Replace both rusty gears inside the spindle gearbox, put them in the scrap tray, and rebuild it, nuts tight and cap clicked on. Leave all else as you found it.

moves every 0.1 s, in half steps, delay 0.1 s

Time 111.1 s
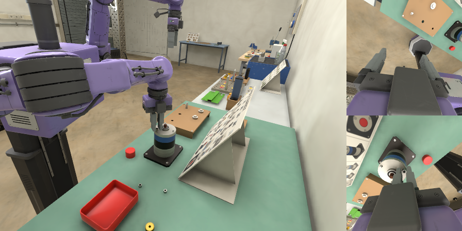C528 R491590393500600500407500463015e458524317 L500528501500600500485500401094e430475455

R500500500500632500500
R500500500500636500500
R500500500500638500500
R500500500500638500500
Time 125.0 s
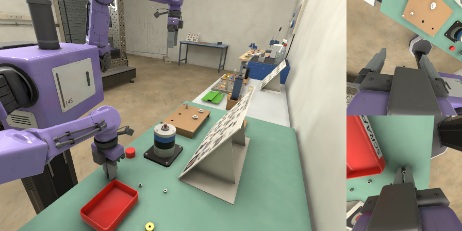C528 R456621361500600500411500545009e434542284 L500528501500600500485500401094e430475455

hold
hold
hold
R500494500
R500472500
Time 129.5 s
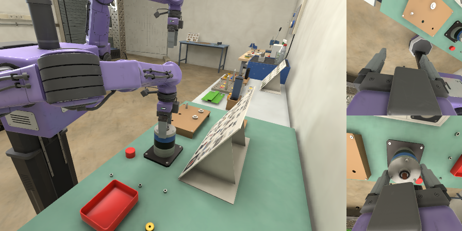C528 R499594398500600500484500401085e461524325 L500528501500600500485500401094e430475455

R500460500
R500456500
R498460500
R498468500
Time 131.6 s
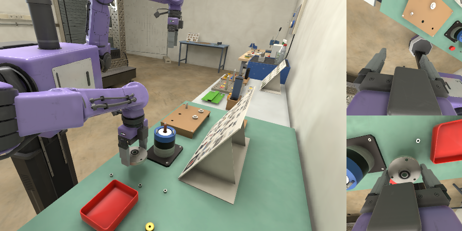C528 R475607370500600501456501410085e445528295 L500528501500600500485500401094e430475455

R494576496
R498552500
R500528500
hold
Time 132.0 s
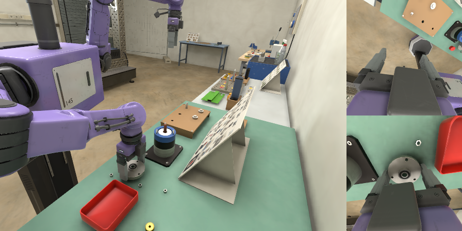C528 R473620369500600500455500411085e446535295 L500528501500600500485500401094e430475455

hold
R498500500
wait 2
R500502500500500500510
hold
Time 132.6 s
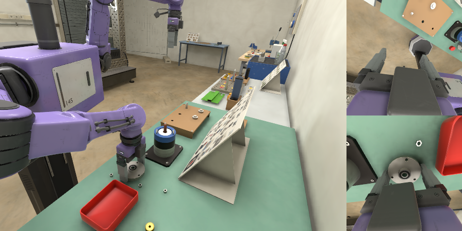C528 R473621369500600500455500411085e446535295 L500528501500600500485500401094e430475455

hold
hold
R500484500
R500458500
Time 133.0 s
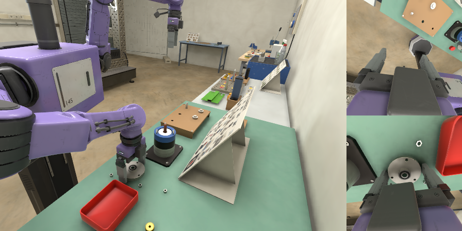C528 R473621369500600500455500411094e446536295 L500528501500600500485500401094e430475455

R502426504e486472492
R506400508500498500500
R514386516500496500500
R522380524500492500500
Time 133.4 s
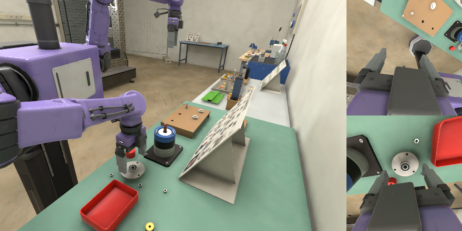C528 R474608369500600500456500410094e444531294 L500528501500600500485500401094e430475455

R529382535498490500500
R535386541498488500500
R547402555500484502500
R561430569500478502500
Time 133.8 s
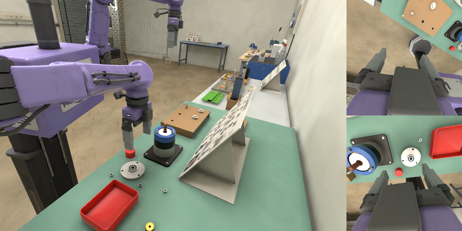C528 R479588375501600500461500408094e445522298 L500528501500600500485500401094e430475455

R574458584500474500500
R582480592500472500500
R578494588502474498500
R568510577502476498500
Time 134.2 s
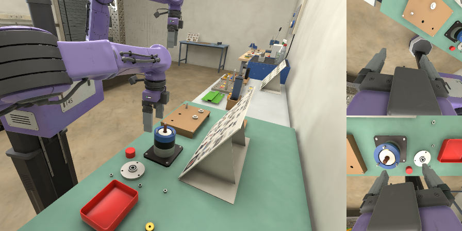C528 R491581389499600500475499403094e453517312 L500528501500600500485500401094e430475455

R549522555502484498500
R527530531500490498500
R512528512
R502518502
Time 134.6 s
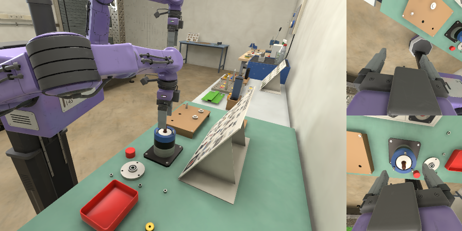C528 R499584398499600500484500401094e459518324 L500528501500600500485500401094e430475455

hold
hold
hold
hold
hold
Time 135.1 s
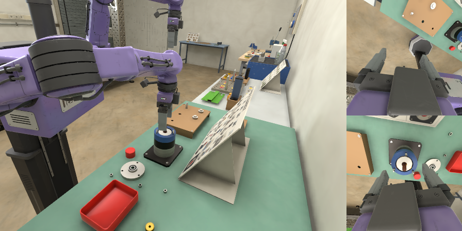C528 R499585398500600500485500401094e460519325 L500528501500600500485500401094e430475455

hold
hold
R500500500
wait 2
R500522500
R500542500
R500556500
R500556500
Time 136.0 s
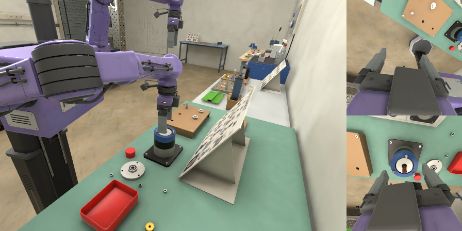C528 R499590398500600500485500401094e460521325 L500528501500600500485500401094e430475455

R500546500
R500534500
R498520500
R498510500
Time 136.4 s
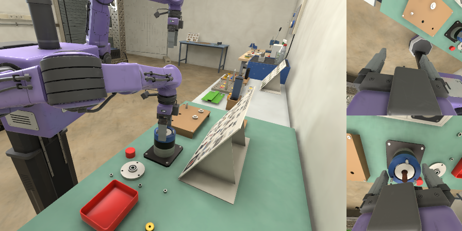C528 R499597398500600500485500401094e461525325 L500528501500600500485500401094e430475455

hold
hold
R500500500500500500460
R500500500500500500460
R500500500500500500460
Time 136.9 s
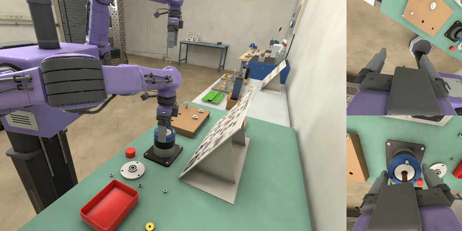C528 R499598398500600500485500401085e462526325 L500528501500600500485500401094e430475455

R500500500500500500490
R500496500500500500490
R500482500500500500490
R500464500
R500448500
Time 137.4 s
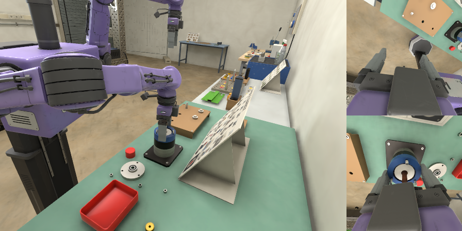C528 R499597398500600500485500401085e462525325 L500528501500600500485500401094e430475455

R500446500
R500452500
R500454500
R500460500
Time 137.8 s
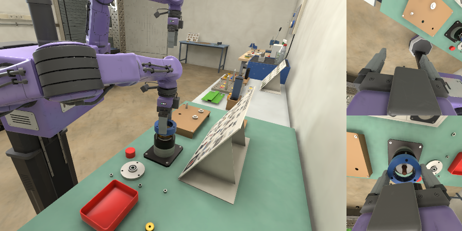C528 R499589398500600500485500401085e460522325 L500528501500600500485500401094e430475455

R500464500
R498472500
R498478500
hold
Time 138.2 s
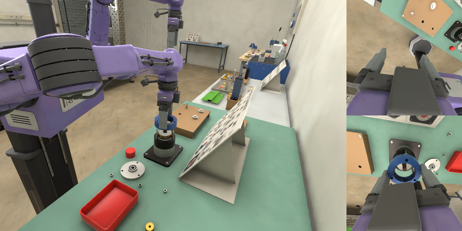C528 R499584398500600500485500401085e459519325 L500528501500600500485500401094e430475455

hold
R500494500
hold
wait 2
R509496474500504500500
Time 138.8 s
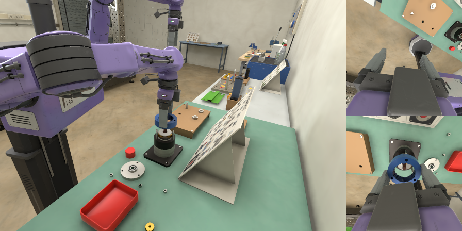C528 R499583398500600500485500401085e459518325 L500528501500600500485500401094e430475455

R521494446500508500500
R536492415500512500500
R544494395500514500500
R548502385500514500500
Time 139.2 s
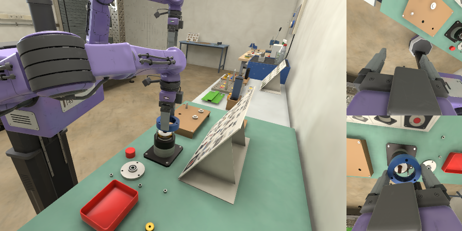C528 R502582391500600500481500402085e457518320 L500528502500600500485500401094e430475455

R548512383500514500500
R546526385500514500500
R546536387500514500500
R546542389498514500500
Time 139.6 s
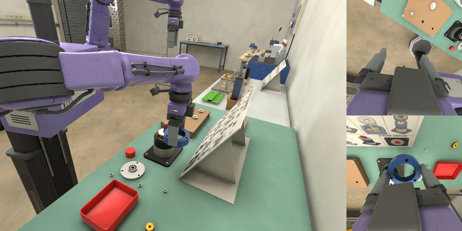C528 R511585371500600501473501404085e453520310 L500528501500600500485500401094e430475455

R546544389498514500500
R546544389498514500500
R546544389500514500500
R546544391500514500500
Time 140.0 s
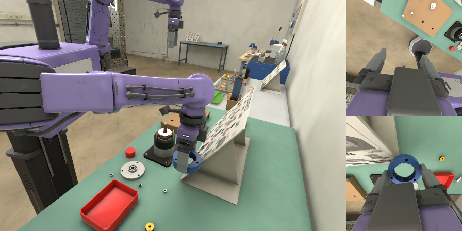C528 R519593352500600500465500406085e451525304 L500528501500600500485500401094e430475455

R544546391500514500500
R540558399498514500500
R536574413498512500500
R525580444
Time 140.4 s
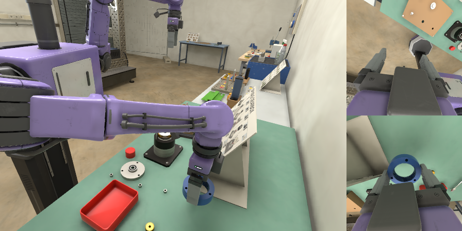C528 R527601334499600501458500409085e451530302 L500528501500600500485500401094e430475455

R511578472
R502564494
R498546502
R498524504
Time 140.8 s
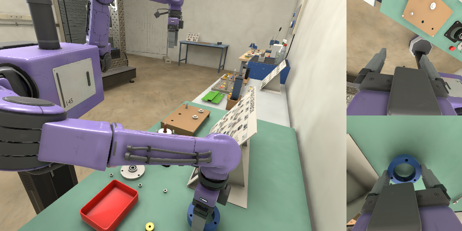C528 R530615326499600500455500411085e453538302 L500528501500600500485500401094e430475455

hold
hold
hold
R500502502500500500510
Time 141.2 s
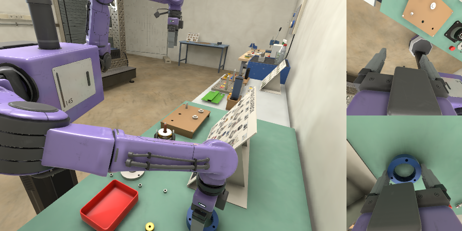C528 R530619326500600500455500411085e453539302 L500528501500600500485500401094e430475455

hold
hold
hold
R498496500
R498468500e494488494
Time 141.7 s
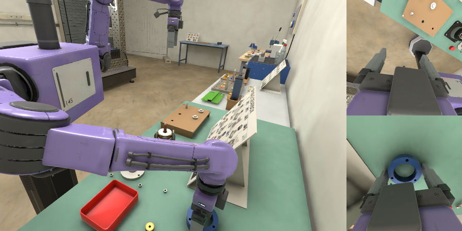C528 R530619326500600500455500411094e453540303 L500528501500600500485500401094e430475455

R492438504e488474488
R470416517
R441412535500500500467
R415422554
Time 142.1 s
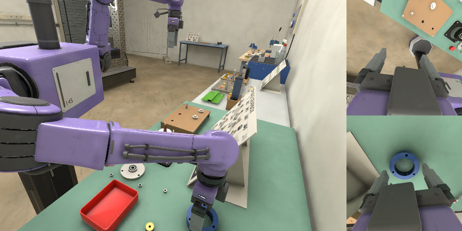C528 R529611327500600500455500411094e451536301 L500528501500600500485500401094e430475455

R403434570
R400444582
R406446590
R418444598
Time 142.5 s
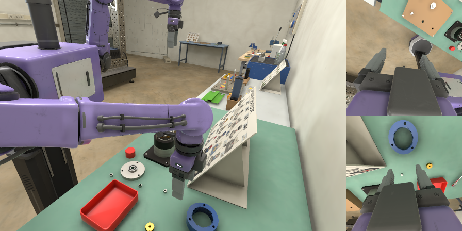C528 R516600336501600500455501411061e444528294 L500528501500600500485500401094e430475455

R428442607
R442442615
R454444621
R467450627
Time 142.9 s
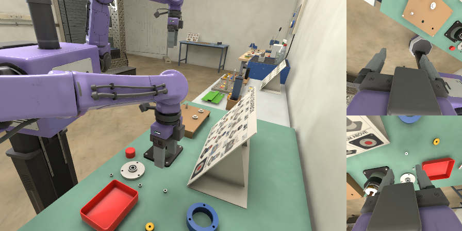C528 R501589355501600500455500411061e443522296 L500528501500600500485500401094e430475455

R481460632
R495474636e558490589
R507486636e560500599
R515500624
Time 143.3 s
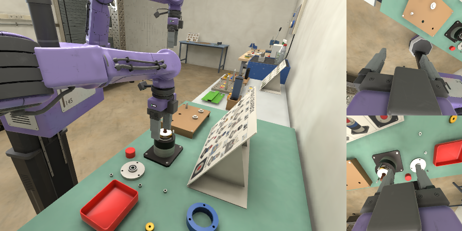C528 R497581377500600500455500411061e451518308 L500528501500600500485500401094e430475455

R520510606
R517522570
R509530536
R504526512
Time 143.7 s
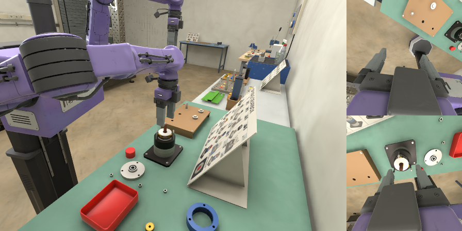C528 R500582396499600500455499411061e459519323 L500528501500600500485500401094e430475455

hold
hold
hold
hold
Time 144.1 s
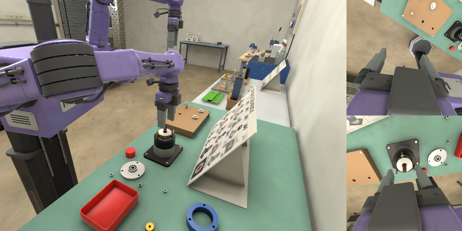C528 R500586398500600500455500411061e460521325 L500528501500600500485500401094e430475455

hold
hold
R500500498
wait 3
R500516500
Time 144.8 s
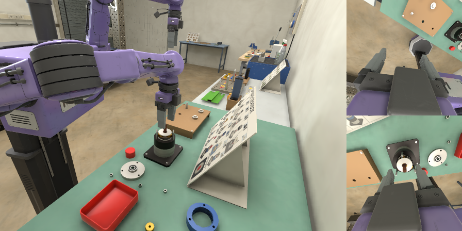C528 R500586398500600500455500411061e460521324 L500528501500600500485500401094e430475455

R500534500
R500546500
R500546500
R500538500
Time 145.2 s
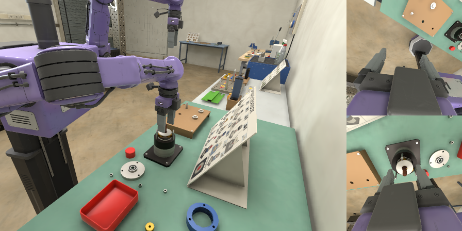C528 R500591398500600500455500411061e461523324 L500528501500600500485500401094e430475455

R500530500
R500518500
hold
hold
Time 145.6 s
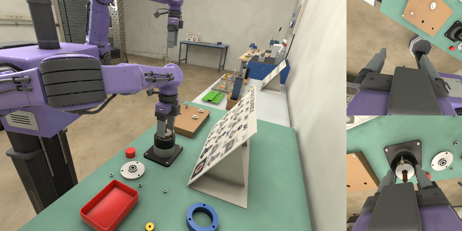C528 R500596398500600500455500411061e462526325 L500528501500600500485500401094e430475455

hold
R500500498500500500497
hold
R500500500500500500497
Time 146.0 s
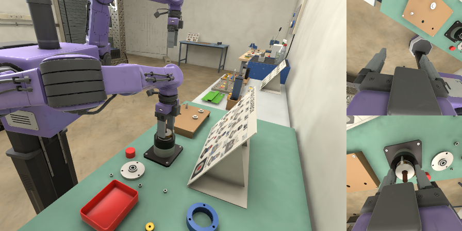C528 R500596398500600500455500411058e462526324 L500528501500600500485500401094e430475455

hold
R500500500500500500497
hold
R500500500500500500497
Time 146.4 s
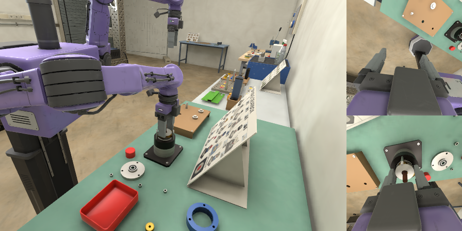C528 R500596398500600500455500411051e462526324 L500528501500600500485500401094e430475455

hold
R498498500500500500497
hold
R500488500
R500470500
R500456500
R500452500
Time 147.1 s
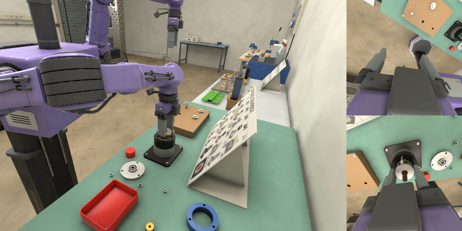C528 R500594398500600500455500411051e461525324 L500528501500600500485500401094e430475455

R498460500
R500468500
R500478500
hold
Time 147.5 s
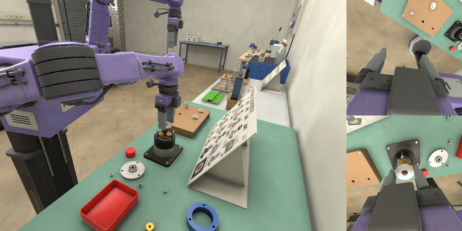C528 R500587398500600500455500411051e460521324 L500528501500600500485500401094e430475455

hold
hold
hold
R497496472
R495494442
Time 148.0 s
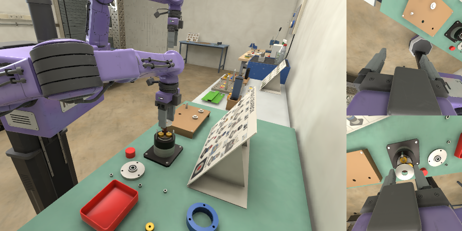C528 R500585398500600500455500411051e460521324 L500528501500600500485500401094e430475455

R494494408
R490502390
R490528388
R490558396
